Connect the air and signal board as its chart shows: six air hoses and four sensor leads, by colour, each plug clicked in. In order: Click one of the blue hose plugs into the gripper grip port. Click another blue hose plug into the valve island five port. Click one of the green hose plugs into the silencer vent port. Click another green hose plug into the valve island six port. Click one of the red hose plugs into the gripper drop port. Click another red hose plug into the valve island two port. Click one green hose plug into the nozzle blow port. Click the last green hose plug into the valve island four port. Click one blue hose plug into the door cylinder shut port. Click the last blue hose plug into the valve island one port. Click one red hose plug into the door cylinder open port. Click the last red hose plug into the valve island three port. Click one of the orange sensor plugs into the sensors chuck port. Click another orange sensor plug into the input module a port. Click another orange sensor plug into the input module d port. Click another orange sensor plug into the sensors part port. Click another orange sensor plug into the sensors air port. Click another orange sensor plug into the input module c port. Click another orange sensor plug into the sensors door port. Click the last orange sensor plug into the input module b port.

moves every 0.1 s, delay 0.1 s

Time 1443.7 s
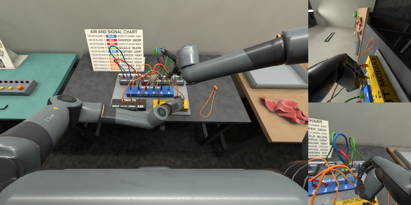C557 R521621371462593504551518584000t517535608i524550609m506545564r486542556e592528303 L528656352501568574403518484004t516462622i524443624m506439625r487447621e424590302 E500557

R500507500 L500506499
R500503500 L499505500
L499505501
hold
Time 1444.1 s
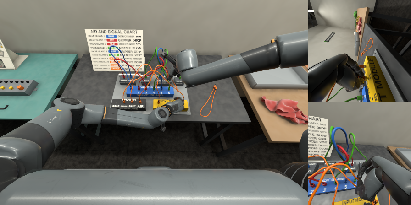C557 R521624372462593504551517584000t517535608i524550609m506545564r486542556e592530304 L529658352501567574403519485003t516462622i524445624m506439625r487447621e426592302 E500557

Lt508470485i499517492m500517491
hold
hold
R500501502
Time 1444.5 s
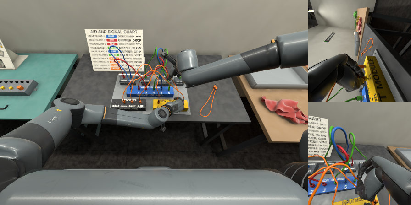C557 R521624372462593504551517584000t517535608i524550609m506545564r486542556e592530304 L529658352501567574403519485003t516462622i524445624m506439625r487447621e426592301 E500557

hold
hold
hold
L499502506497500500500
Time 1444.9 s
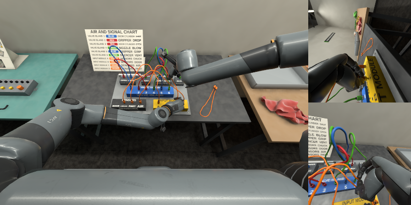C557 R521624372462593504551517584000t517535608i524550609m506545564r486542556e592531304 L529658352501567574403519485003t516462622i524445624m506439625r487447621e426592301 E500557

L500501509494500500500
L500502508
L500503506
L501502504t507472487i499515494
